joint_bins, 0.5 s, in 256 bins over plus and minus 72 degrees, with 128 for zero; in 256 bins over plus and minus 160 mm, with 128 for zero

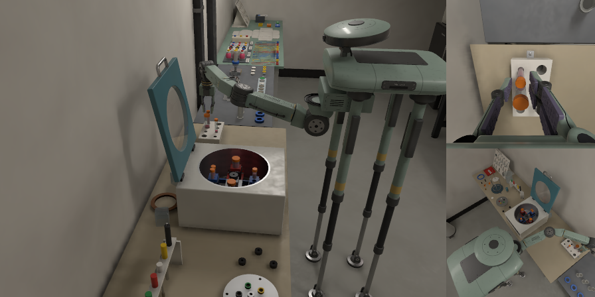R joints 6 103 96 53 76 93 31, 785 -363 133, 0 0 -100, -100 0 0, 33. Torso joints 597. Base. Camera 447 1542 1036, 11 -85 -52, -99 -13 0

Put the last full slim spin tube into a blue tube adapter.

128 127 128 129 128 127 128 17 128 128 128 128
